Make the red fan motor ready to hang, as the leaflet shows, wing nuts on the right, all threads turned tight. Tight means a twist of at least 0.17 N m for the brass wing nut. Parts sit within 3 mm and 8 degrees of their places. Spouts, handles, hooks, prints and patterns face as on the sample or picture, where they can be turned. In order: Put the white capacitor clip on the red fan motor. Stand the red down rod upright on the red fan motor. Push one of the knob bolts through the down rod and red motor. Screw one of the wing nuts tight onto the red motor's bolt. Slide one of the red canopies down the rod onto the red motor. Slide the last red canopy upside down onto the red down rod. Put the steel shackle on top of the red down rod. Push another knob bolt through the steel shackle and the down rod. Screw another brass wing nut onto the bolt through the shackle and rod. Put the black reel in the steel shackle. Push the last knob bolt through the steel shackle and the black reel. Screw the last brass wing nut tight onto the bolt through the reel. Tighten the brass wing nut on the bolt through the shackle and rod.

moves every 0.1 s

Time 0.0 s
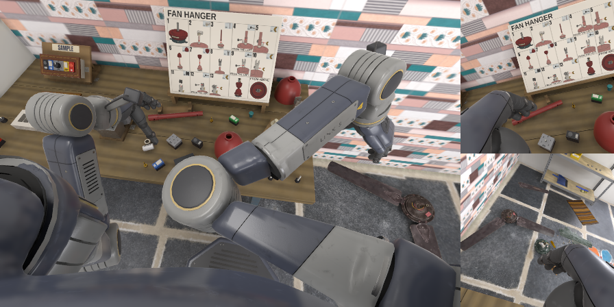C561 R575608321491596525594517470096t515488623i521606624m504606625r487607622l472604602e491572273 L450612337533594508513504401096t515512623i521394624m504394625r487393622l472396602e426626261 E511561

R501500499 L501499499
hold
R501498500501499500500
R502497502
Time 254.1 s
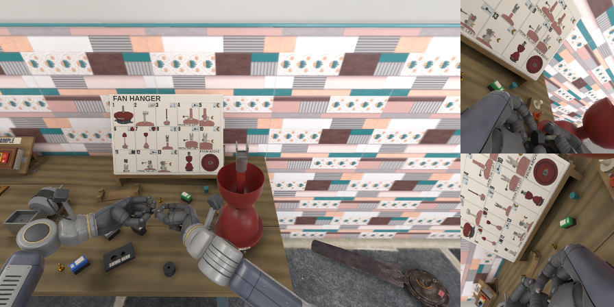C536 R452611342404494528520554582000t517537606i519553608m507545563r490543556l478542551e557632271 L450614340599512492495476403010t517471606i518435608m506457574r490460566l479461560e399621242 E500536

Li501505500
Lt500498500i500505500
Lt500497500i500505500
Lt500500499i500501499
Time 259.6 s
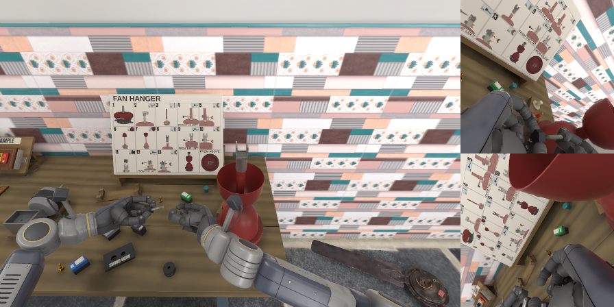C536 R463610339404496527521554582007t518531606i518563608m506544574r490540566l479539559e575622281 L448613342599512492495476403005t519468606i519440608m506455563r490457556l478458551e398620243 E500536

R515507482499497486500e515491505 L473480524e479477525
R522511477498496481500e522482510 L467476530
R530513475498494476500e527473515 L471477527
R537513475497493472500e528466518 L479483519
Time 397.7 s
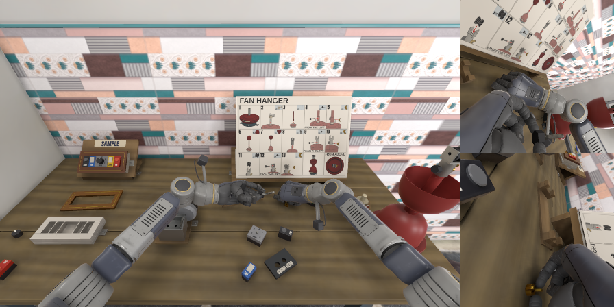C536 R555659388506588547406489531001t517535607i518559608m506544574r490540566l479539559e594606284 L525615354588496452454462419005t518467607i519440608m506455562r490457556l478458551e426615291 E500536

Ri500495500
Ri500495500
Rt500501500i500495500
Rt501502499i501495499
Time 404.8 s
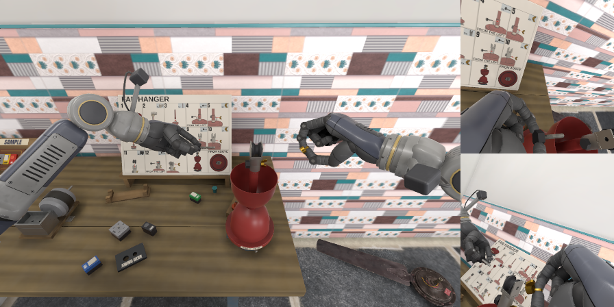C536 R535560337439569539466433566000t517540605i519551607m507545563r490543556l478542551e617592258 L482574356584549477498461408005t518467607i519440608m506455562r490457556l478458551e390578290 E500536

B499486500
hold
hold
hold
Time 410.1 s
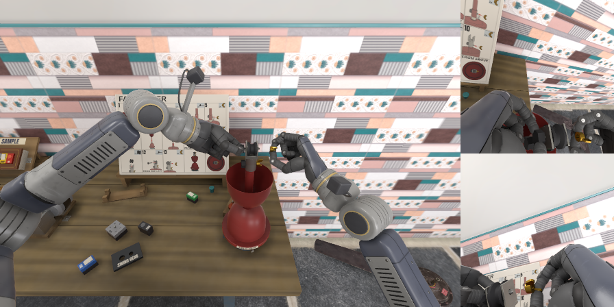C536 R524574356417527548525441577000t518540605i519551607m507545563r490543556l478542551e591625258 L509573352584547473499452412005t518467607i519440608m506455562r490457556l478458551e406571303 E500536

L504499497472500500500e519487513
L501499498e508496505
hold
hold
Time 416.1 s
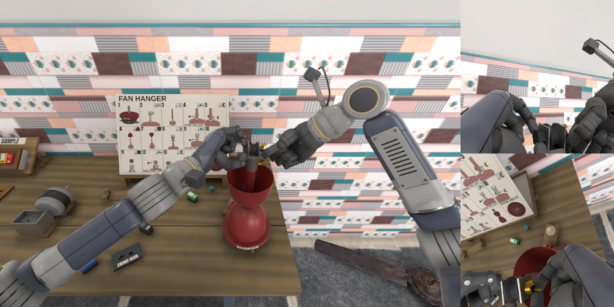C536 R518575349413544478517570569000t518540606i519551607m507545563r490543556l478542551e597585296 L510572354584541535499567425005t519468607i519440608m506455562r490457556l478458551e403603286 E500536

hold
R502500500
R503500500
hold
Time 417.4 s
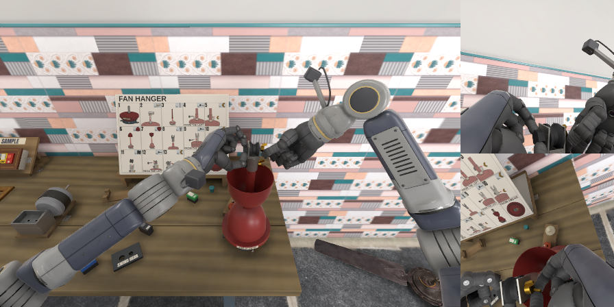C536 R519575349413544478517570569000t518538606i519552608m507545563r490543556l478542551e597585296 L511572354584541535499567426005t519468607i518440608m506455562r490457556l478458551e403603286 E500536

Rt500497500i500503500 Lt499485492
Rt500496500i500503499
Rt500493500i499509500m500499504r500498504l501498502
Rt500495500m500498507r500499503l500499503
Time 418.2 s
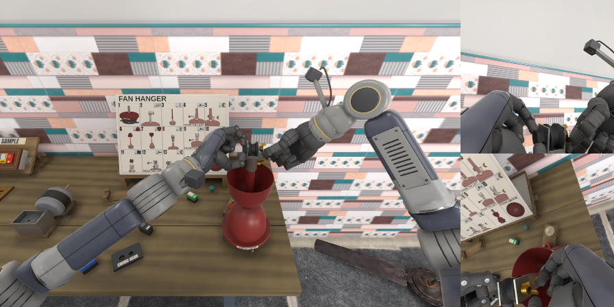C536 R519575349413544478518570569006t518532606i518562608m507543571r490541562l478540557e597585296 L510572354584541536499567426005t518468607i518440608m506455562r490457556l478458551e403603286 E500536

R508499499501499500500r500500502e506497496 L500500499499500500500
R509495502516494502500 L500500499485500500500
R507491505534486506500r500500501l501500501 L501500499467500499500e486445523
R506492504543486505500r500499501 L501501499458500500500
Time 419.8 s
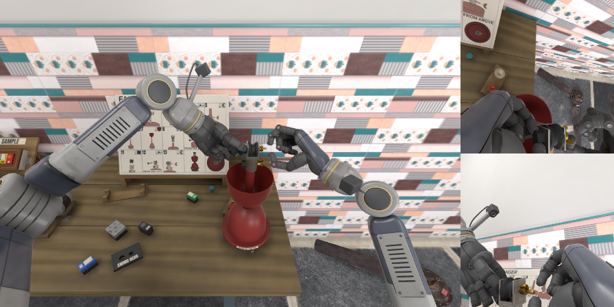C536 R522572354413536534498428569006t518532606i518562608m507544574r490540566l479539560e586626264 L510573351584538461499429429005t517468607i518440608m506455562r490457556l478458551e412569306 E500536

R484498499t500505500i500495500 Lt501486493i503514492
R487498499 Lt501487493
R495499499498500500500 L500500499502500500500t501488494i503513493
R499500498485500500500t500499499i500499499e505493511 L500500499513500500500t500488494i502512493
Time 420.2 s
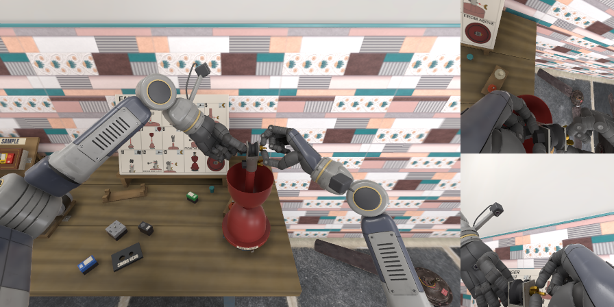C536 R518572354413536534498429570001t518535607i518559608m507544574r490540566l479539560e585625266 L510573351584538461499430429005t517468607i519440608m506455562r490457556l478458551e411569306 E500536

R499500498472501500500t500503497i501495497m500500498r500500498l500501498 L501500499525500500500t500489494
R499500499466502500500t501507495i502492495m500500497r500500497l501500497 L501500498530500500500
R500500499457502500500t502509495i502491496 L500501499536500500500e482514486
R500501499448502500500t502510496i502491496m500500497r500500497l501501497 L500501500544500500500t501490495
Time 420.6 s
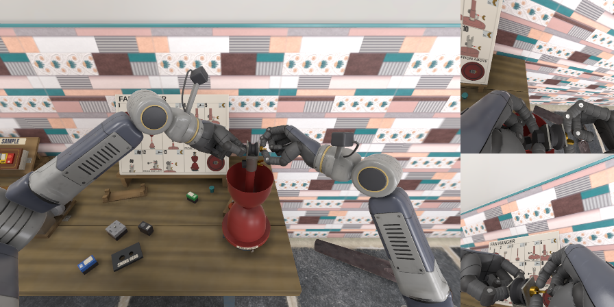C536 R518572353413548513499473596001t517535605i519558607m507544571r490540563l479539557e592614278 L510573352584551482499468405005t517468606i519440608m506455562r490457556l478458551e404573302 E500536

R500500499444502500500i501490496m500500497r500500497l501501497e514441544 L500501500548500500500e482528480
R499500498443502500500m500500497 L500501499548500500500
R500500498444502499500i501490495m500500497r500500497l500500498 L500501499548500500500
R500500498445502499500e487458530 L501500499548500499500
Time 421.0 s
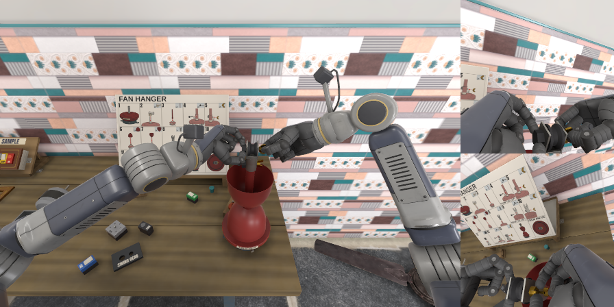C536 R518572351413542474502556583000t517535606i518558608m507544568r490540560l479540554e594591295 L510573354584550520499539408005t517468606i518440608m506455562r490457556l478458551e400590292 E500536

R500500498458501500500m500500497r500501497l500500498 L501500498537500500500
R500500498480500500500 L501501498518500500500
Rt502510495m500500497r500501498l500501498
hold
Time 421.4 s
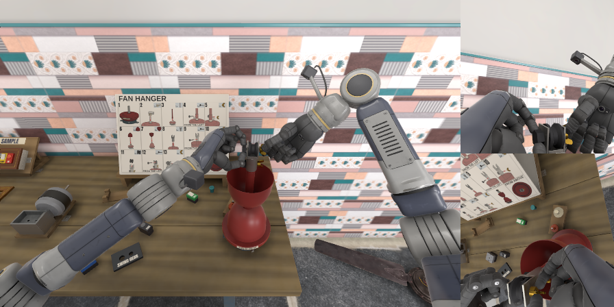C536 R518572350412529461503583556000t517535606i518558608m507544565r490541557l479540552e591583301 L510572354585540535499567426005t517468606i518440608m506455562r490457556l478458551e403604286 E500536

hold
Rm500501499r500501499l500501499
hold
R499501500
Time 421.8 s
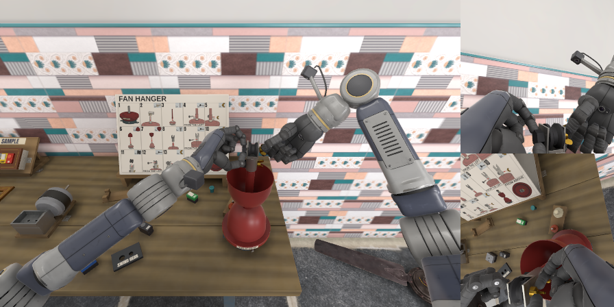C536 R518572350412529461503583556001t517535606i518558608m507545563r490542556l478541551e591583301 L510572354585540535499567426005t517468606i518440608m506455562r490457556l478458551e403604286 E500536

Rr499501499
hold
hold
R500500499t502508496i501492495
R502500499504500499500t501503499i501497499 L501500499497500500500t501486493i503515491
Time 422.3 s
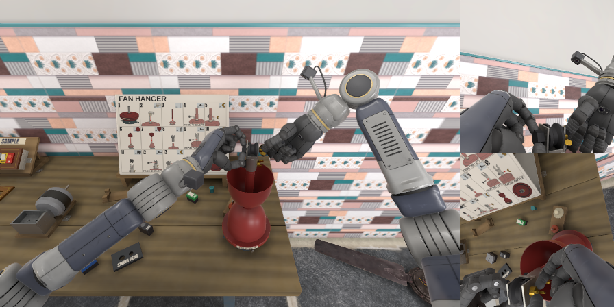C536 R518572351412529461503583556001t517535606i518558608m507545563r490543556l478542551e591583301 L510572354585540535499567426005t517468606i518440608m506455562r490457556l478458551e403604286 E500536

R509500499523500500500t500499500i500501500 L501500499480500500500
R515501499544499500500t500498500i500502500e521530472 L500501500462500500500
R513500499553498500500t499496501i499504500e517540466 L500501500455500500500t501485492
R507499498554498500500t500497500i500504500m500499505r500499504l501498504e506548464 L500501499454500501500e505457523
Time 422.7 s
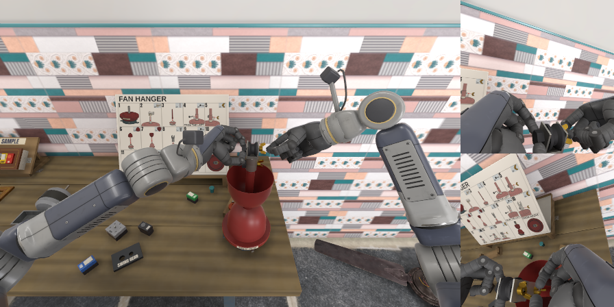C536 R522573352413546481502541591003t517534606i518559608m507545563r490543556l478542551e597595291 L510573354584552513499526403005t518468606i518440608m506455562r490457556l478458551e399584294 E500536

R503499499554498500500t500498500i500503500m500498507l500499503e494555461 L500501499453500500500
R500499500556498500500m499499509r500498507l501498506 L501501498452500500500
R498499500551498500500r500499504e477550459 L501501497457501500500
R497500499542499501500m500501504l500500503e479536465 L501500497464501500500
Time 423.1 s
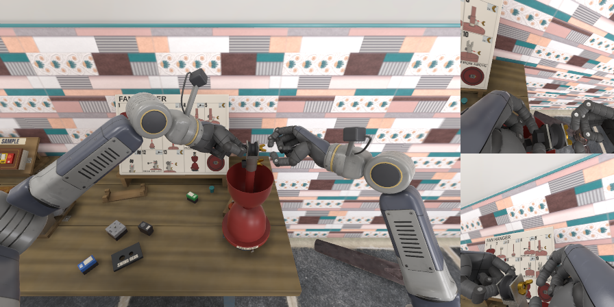C536 R523573353414547518499461592006t517532606i518562608m506543572r490540562l478539556e591618273 L510573352584549476499458409005t517468606i518440608m506455562r490457556l478458551e406573303 E500536

R496500499536499501500m500500502r500500502l500500502 L500500498469500500500
R496500499528499500500m500500502r500500502 L500500498476500500500
R498500500515500500500 L500500498488500500500
Rr500500502l501500501
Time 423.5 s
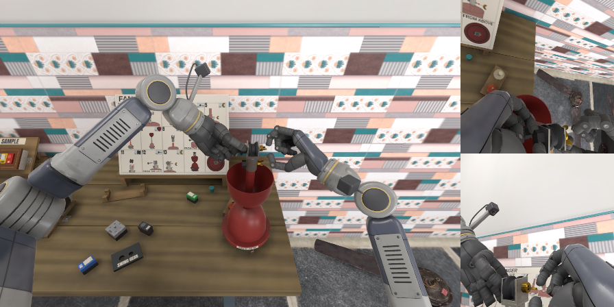C536 R522573354413536535498428569006t517532606i518563608m506543574r490541564l478539558e583627264 L510573351584538461499429429005t517468606i518440608m506455562r490457556l478458551e412570306 E500536

Rl501500501
hold
hold
hold
R500499498
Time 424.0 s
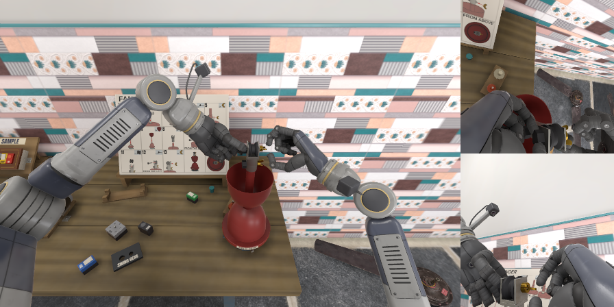C536 R522573354413536535498428569006t517532606i518563608m506543574r490540566l479539559e583627264 L510573351584538461499429429005t517468606i518440608m506455562r490457556l478458551e412570306 E500536

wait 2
R500499499
hold
R499499499t500503501i500496500 Lt501486493
R493498499t500505501i500495500
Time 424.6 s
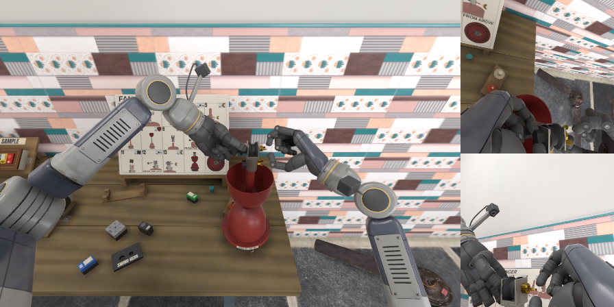C536 R521572354413536535498428569004t517533606i518561608m506543574r490540566l479539559e583627264 L510573351584538461499430429005t517468606i518440608m506455562r490457556l478458551e412570307 E500536

R486497500500499500500t500504500i500495500 Lt501488494i503513492
R489498500t500503500
R494500499498500500500i500500501 L500500499501500500500t501489495i502512493
R496501498486500500500t500499499i500499500 L502499498512501500500
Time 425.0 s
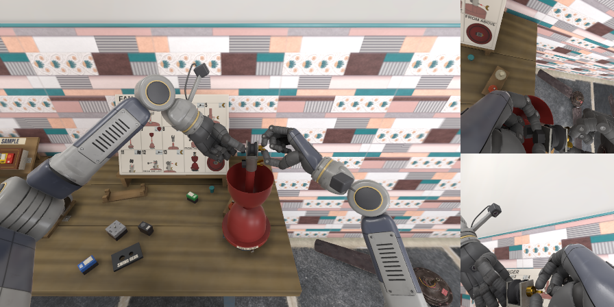C536 R519571354413536534498429570000t517536607i519557607m506543574r490540566l479539559e583626266 L510573351584538462500430429005t517468606i523440608m506455562r490457556l478458551e412570306 E500536

R497501497472500500500t501503496i501496498m500500498r500500498l500500498 L503499498524501500500i498511494e487505492
R498501498464501500500t501507494i501492496m500500497r500500497 L503500498530500500500
R497501499456502499500t501509494m500500497l501500497 L502500498537500500500t502490495
R498501499448502499500t501511494i501492497m500500497r500500497 L502501499545500500500e480521482
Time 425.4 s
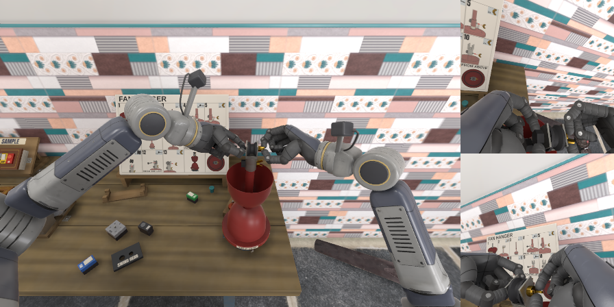C536 R518572353413548513499473596000t517535606i519555605m506543572r490540563l479539557e592615278 L510573352584551482500467406005t517468606i521440608m506455562r490457556l478458551e405574302 E500536

R498501498443502500500t501510495i501492497m500500497r500500497l501501498 L502501499549501500500
R499500498441502500500t501507497i500495500m500500497l500500498 L502500498550501500500
R499499498440502499500t501505498i500497500m500500497r500500497l500500498 L502500496551501500500
R499499498441502499500t501504499i500498501m500500497l500500498e486454533 L502499496550501500500
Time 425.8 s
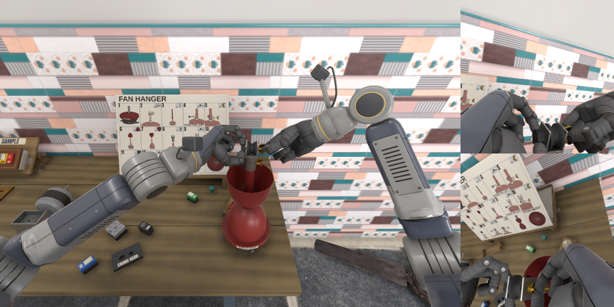C536 R518572351413538470502566575000t517539605i520550605m506543567r490540560l479540554e593592296 L510573355584547525499549413005t518468606i521440608m506455562r490457556l478458551e400592292 E500536

R499500498459501499500t501503499i500499501m500500497r500501497l500501498 L503500496536501500500
R499500499483500499500t501502500i500501502m500500497l500501498 L503500496516500500500
Rt501501500m500501498
R499500498499500500500m500501501r500501500l501500500
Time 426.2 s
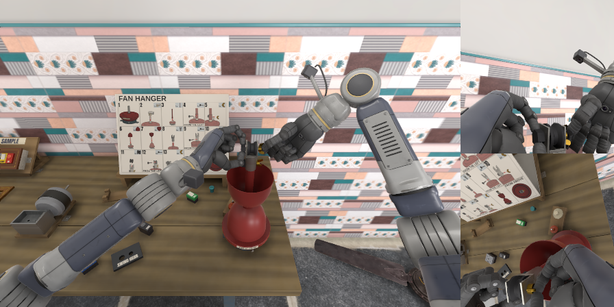C536 R518571351412530462503583556000t517538605i520550605m506544564r490541557l478541552e590584301 L510572355584540536500567426005t518467606i520440608m506455562r490457556l478458551e404605285 E500536

Rt500501500m500500503r500500502l501500502
Rt500500501i499507503m500500510r500499509l501498507
Rt500496501i498512503m500499508 Lt502487494i500514492
R499501499t500494501i497516503m500498504l500499505 Lt503486493i501515491
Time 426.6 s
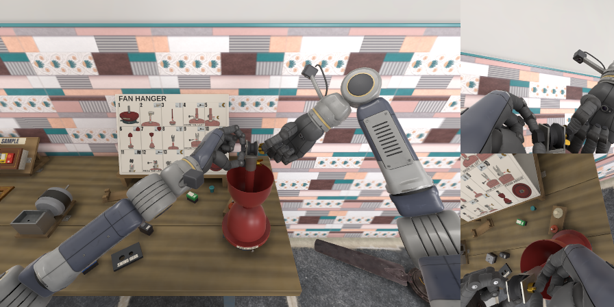C536 R518571350412529462503583556000t517537606i520552605m506543572r490540564l479539558e590584301 L510572354584540536500567426005t518467606i519440608m506455562r490457556l478458551e404605285 E500536

R503502500507499500500i496517503m500500502 L502500498494501500500
R510503500527499500500t500497500i496517505 L502501499476501500500e488461519
R513503500546498500500i497513503 L501501500460500500500t501485493
R512500498554498500500i500499500e514544465 L500500499454499501500
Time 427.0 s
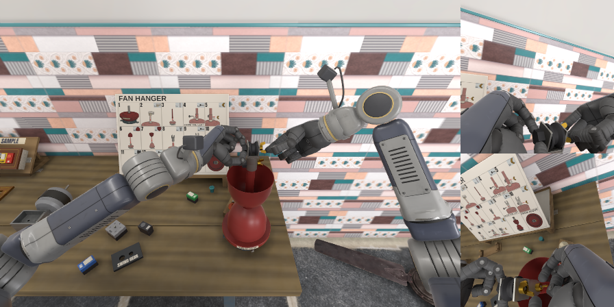C536 R522573351413545478502546589010t517532607i517571609m506543574r490540566l479539560e595592294 L510573354584551516499530405005t520468606i518440608m506455562r490457556l478458551e400591292 E500536

R507499498556498500500i501493499e504551461 L500501498453500501500
R502499499557498500500i501492499e490557458 L501501498452500500500
R499499499556498501500 L500501498452500499500
R498499499548498501500e477546459 L500500498458501499500
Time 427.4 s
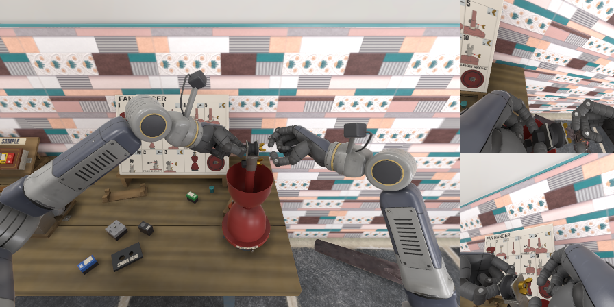C536 R523573353413548513499473596006t517532606i518563608m506543574r490540566l479539560e591616276 L510573352584551482500468405005t519468606i518440608m506455562r490457556l478458551e404572301 E500536

R497500500540499500500 L501500498465501500500
R495500500536499500500 L501500498469501500500
R496500499524499501500 L500500497480500500500
R499500500509500500500 L500500498493500500500
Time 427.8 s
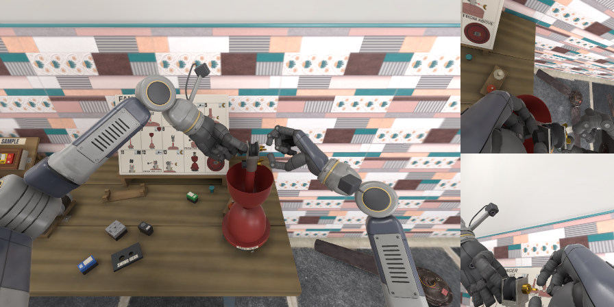C536 R522572353413536534498429571006t517532606i518563608m506543574r490540566l479539560e582628265 L510573351584538461499430429005t519468607i518440608m506455562r490457556l478458551e411569306 E500536

R500500499502500500500
hold
hold
R492499500500501500500i500497500e502498503 L500500499500501500500
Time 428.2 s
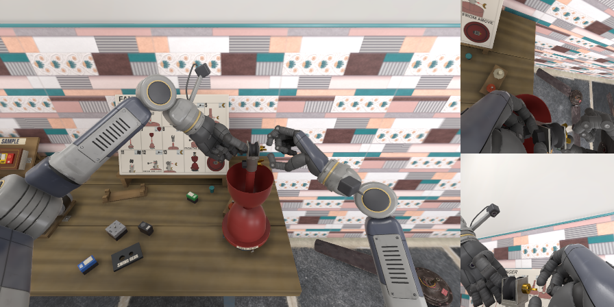C536 R522572354413536535498428569006t517532606i518563608m506543574r490540566l479539560e581628265 L510573351584537461498429429005t519468607i518440608m506455562r490457556l478458551e411569306 E500536

R485498501500502500500t500503500i501495500 L499500500500503500500t500486493i503514492
R489499500500502500500i501495500 Lt500489494i503512493
R496499499497501500500t500503500i500496500 L500500499502500500500t499490495i502511494
R499500498484500500500t500503500i500501500e504492512 L501500499513500500500e491500495
